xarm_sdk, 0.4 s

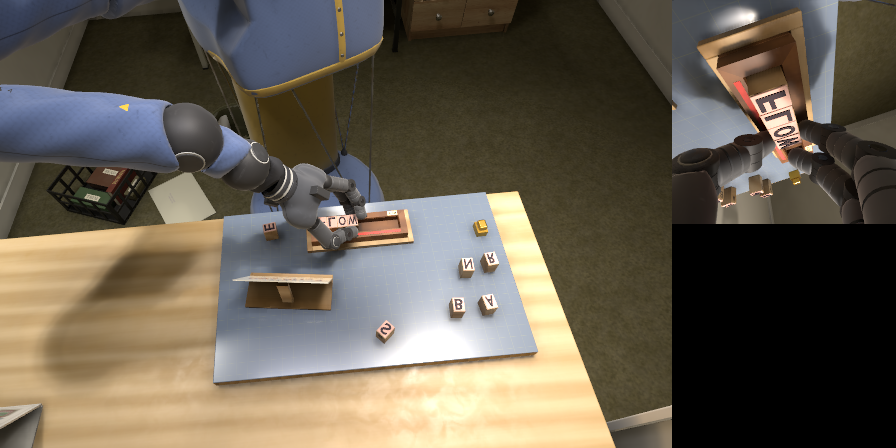R 558 -135 878, 18 58 -79, -75 60 27, 16, tips 0 -19 177, 15 23 178, -15 15 176. Camera 944 -335 1572, -48 21 -85, 46 89 -4
arm.set_servo_cartesian([558.1, -134.8, 877.6, 161.4, 33.1, -139.0])
arm.set_gripper_position(88)
arm.move_thumb(0.0, -19.2, 176.5)
arm.move_index(15.2, 22.5, 178.3)
arm.move_middle(-15.2, 15.5, 176.2)

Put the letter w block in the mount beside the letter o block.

arm.set_servo_cartesian([558.0, -135.3, 877.4, 161.4, 33.0, -139.0])
arm.set_gripper_position(131)
arm.move_thumb(0.0, -23.7, 176.6)
arm.move_index(15.2, 27.6, 178.5)
arm.move_middle(-15.2, 19.7, 176.2)
